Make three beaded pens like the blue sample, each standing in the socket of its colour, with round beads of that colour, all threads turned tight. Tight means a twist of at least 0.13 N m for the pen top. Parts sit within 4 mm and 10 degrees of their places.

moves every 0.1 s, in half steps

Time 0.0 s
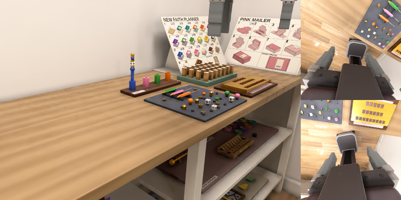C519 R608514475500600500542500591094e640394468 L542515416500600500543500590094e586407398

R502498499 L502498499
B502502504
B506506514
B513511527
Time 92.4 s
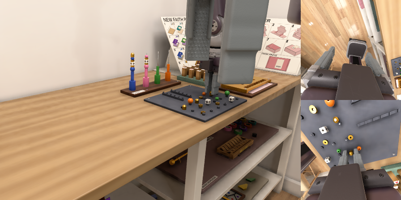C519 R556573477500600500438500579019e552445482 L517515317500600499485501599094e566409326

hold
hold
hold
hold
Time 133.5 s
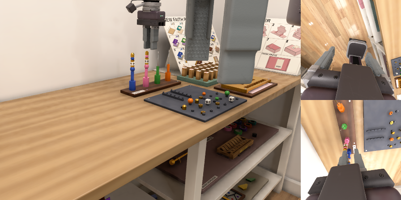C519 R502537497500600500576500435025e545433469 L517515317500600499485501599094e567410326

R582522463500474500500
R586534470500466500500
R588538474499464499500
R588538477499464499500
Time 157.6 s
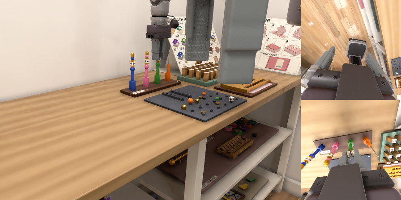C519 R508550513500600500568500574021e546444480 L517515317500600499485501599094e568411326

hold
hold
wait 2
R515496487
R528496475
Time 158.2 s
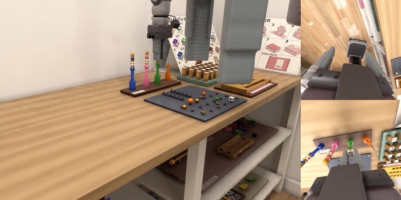C519 R510550512500600500568500574019e546443480 L517515317500600499485501599094e568411326

R543498458
R554504446500498500500
R561516436500494500500
R560530430500492500500
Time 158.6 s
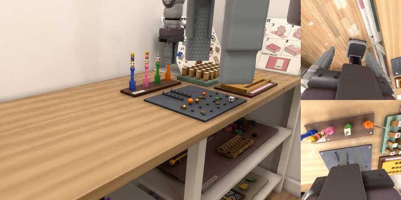C519 R521553500500600501566499575019e549436477 L517515317500600499485501599094e568411326

R562538429499492499500
R562538429499492499500
R562538429500490500500
R560536430500490500500
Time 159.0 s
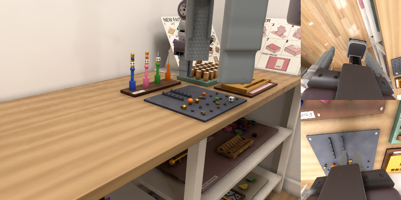C519 R534562485500600501560499580019e549436473 L517515317500600499485501599094e568411326

R556532435499492501500
R552530439497494500500e487520496 Le500502500
R542524454499496499500e483518501 Le500504500
R527514470500496500500
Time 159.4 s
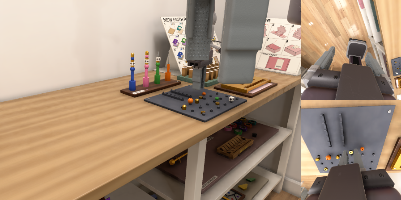C519 R544568474500600500557500582019e547440472 L517515317500600499485501599094e568412326

R513506485
hold
hold
hold
R501508499
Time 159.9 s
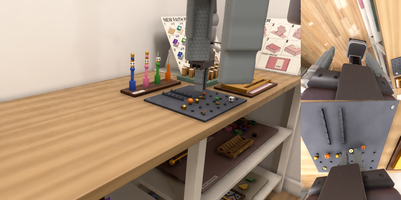C519 R545569473500600500556500583019e546441472 L517515317500600499485501599094e568412326

R501518499
R500522500
R501522501
R503518500
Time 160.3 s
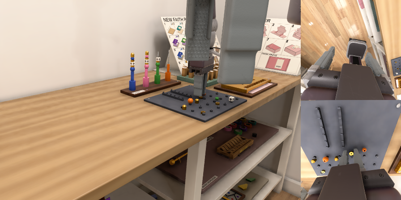C519 R544573473500600500556500583019e545446473 L517515317500600499485501599094e568412326

R501514499
R501508499
hold
hold
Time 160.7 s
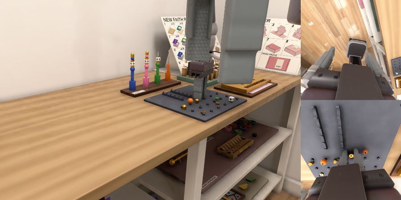C519 R545576473500600500556500583019e545448473 L517515317500600499485501599094e568412326

hold
R501498499500500500491
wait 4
R503498500500500500497
hold
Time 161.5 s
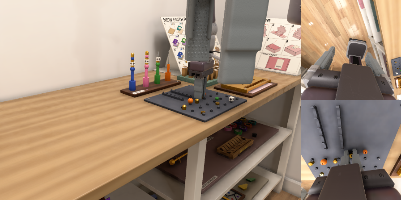C519 R545576473500600500556500583012e545448473 L517515317500600499485501599094e568412326

hold
R501498499
R501488499
R501472499
R495452506
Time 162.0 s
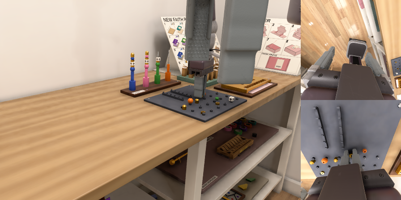C519 R544573473500600500556500583012e545446473 L517515317500600499485501599094e568412326

R484434518
R472432534
R456436552
R446442562
